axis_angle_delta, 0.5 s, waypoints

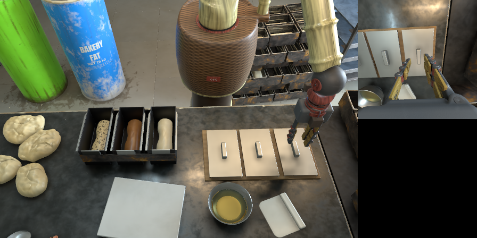R 551 298 95, 0 0 -100, -11 99 0, 39. Camera 1139 -6 946, -60 -10 -80, -11 99 -4

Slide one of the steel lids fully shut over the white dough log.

position: 0.2 0.5 -2.7
